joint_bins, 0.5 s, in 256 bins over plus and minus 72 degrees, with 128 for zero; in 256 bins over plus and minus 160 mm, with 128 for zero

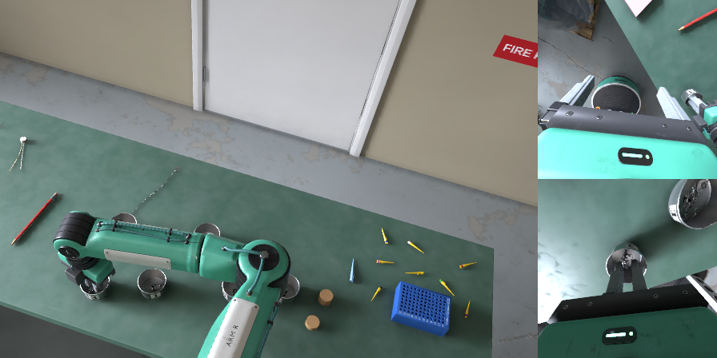R joints 86 51 -90 105 86 -87 -67, 574 -264 37, 0 0 -100, -86 -51 0, 14. L joints 93 12 -77 72 88 -104 62, 664 8 192, 0 0 -100, 2 -100 0, 110. Torso joints 527. Camera -33 -263 1138, 51 -36 -78, -47 -88 10

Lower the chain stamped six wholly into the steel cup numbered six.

132 129 132 115 131 122 114 59 128 128 128 128 128 128 128 255 128
